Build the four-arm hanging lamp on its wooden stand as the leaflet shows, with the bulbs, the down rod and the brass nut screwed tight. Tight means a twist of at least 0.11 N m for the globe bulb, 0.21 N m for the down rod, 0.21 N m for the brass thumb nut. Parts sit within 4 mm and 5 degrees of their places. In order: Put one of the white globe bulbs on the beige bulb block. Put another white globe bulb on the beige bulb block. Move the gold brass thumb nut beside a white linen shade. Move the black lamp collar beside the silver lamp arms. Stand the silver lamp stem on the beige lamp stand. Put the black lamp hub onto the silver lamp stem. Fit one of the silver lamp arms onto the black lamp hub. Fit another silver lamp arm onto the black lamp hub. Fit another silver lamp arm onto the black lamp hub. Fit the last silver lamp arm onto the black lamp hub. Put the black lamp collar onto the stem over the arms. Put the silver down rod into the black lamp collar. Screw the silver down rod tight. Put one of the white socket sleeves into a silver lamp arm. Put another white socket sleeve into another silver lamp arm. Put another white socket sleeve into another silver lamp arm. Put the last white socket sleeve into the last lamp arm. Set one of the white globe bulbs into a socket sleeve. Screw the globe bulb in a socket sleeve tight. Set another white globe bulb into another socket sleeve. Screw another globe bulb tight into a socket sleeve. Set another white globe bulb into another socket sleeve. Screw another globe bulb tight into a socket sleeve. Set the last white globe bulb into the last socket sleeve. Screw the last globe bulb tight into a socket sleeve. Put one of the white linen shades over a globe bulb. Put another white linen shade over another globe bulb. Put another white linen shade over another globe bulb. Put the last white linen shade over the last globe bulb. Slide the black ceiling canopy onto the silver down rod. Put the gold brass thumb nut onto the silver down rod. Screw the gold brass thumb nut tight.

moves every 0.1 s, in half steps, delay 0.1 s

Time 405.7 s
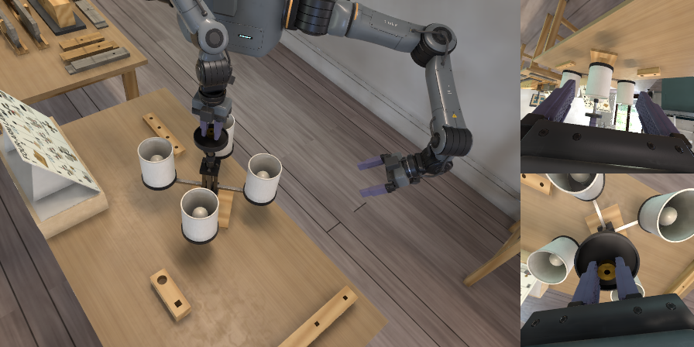C551 R491692437500600500595500468027e443567463 L605712423422562507491500400094e640631482

R500502500500608500500e478520481
R500502500500610500500
R500502500500610500500
R500502500500610500500e479522479
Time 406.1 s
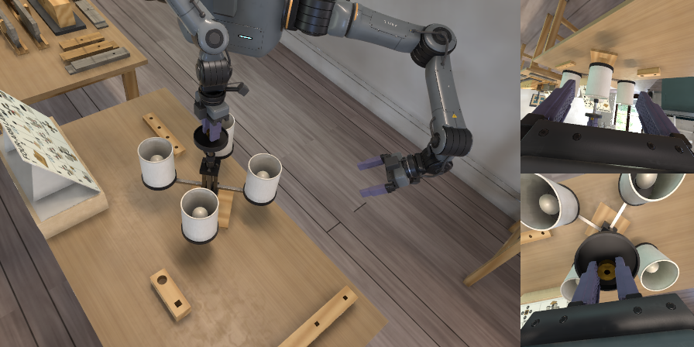C551 R491693437500600500542500409027e437572459 L605712423422562507491500400094e640631483

R500502500500610500500
R500502500500610500500e480522482
R500502500500610500500
R500502500500610500500e481524483
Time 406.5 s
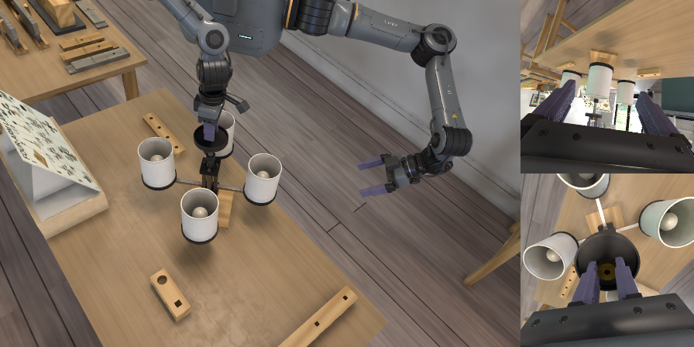C551 R491693437500600500461500408027e433577455 L605712423422562507491500400094e640631482

R500502500500610500500
R500502500500610500500e482524486
R500504500500610500500
R498504499500610500500
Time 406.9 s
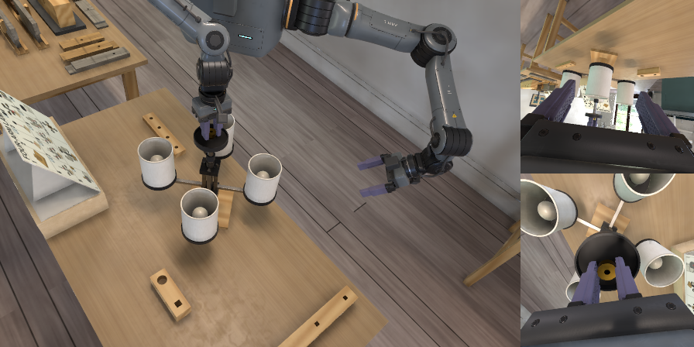C551 R491693437500600500406500467027e429582451 L605712423422562507491500400094e640631483

R498504499500610500500e487524485
R500504500500610500500
R500504500500608500500
R500504500500608500500e490526489
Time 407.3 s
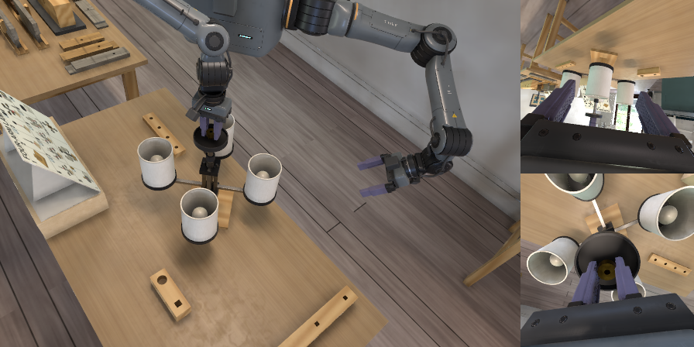C551 R491693437500600500412500548027e426587448 L605712423422562507491500400094e640631482

R498504499500610500500
R498504499500610500500
R500504500500608500500e491524490
R500504500500608500500
